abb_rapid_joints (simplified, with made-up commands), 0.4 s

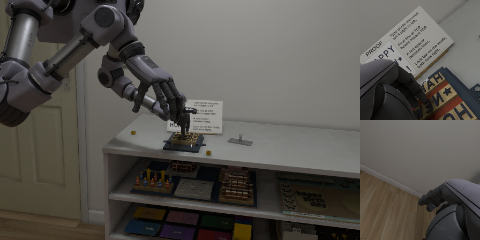R joints 12 36 131 -147 99 -157, 430 -247 345, 0 0 -100, 100 0 0, 96, tips 15 -12 123, 26 105 124, 5 106 125, -16 106 122, -40 102 103. L joints -30 14 102 -33 -89 114, 185 476 67, -3 17 -98, 21 -96 -18, 31, tips 15 -24 124, 23 -71 125, 5 -70 125, -11 -40 65, -27 -37 59. Torso joints 783. Base. Camera 845 -1007 558, -41 88 -26, 90 43 4
T_ROB_R: MoveAbsJ [11.9,36.2,131.1,-147.2,99.0,-156.8], v10, fine, tool0;
T_ROB_R: g_MoveTo 96.0;
T_ROB_R: Set_thumb [15.0,-12.1,123.1];
T_ROB_R: Set_index [25.9,105.4,124.4];
T_ROB_R: Set_middle [5.0,106.3,125.3];
T_ROB_R: Set_ring [-16.1,106.2,121.7];
T_ROB_R: Set_little [-39.7,102.0,103.2];
T_ROB_L: MoveAbsJ [-30.1,13.6,102.5,-32.7,-88.6,113.8], v10, fine, tool0;
T_ROB_L: g_MoveTo 30.9;
T_ROB_L: Set_thumb [15.2,-24.2,124.2];
T_ROB_L: Set_index [22.6,-70.5,125.4];
T_ROB_L: Set_middle [5.0,-69.7,124.9];
T_ROB_L: Set_ring [-11.3,-39.8,65.5];
T_ROB_L: Set_little [-27.0,-37.5,59.0];
Set_torso [783.3];
Set_base [0.0,0.0,0.0];

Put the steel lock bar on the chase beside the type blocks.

T_ROB_R: MoveAbsJ [11.9,36.1,131.1,-147.2,99.1,-156.9], v10, fine, tool0;
T_ROB_L: MoveAbsJ [-19.0,24.0,93.8,-19.3,-85.3,107.4], v300, fine, tool0;
T_ROB_L: g_MoveTo 28.0;
T_ROB_L: Set_thumb [15.0,-25.8,123.7];
T_ROB_L: Set_index [22.6,-68.5,124.9];
T_ROB_L: Set_middle [5.0,-68.6,125.1];
T_ROB_L: Set_ring [-11.3,-40.6,65.9];
T_ROB_L: Set_little [-27.0,-37.8,58.9];
Set_base [-0.2,-0.1,0.0];
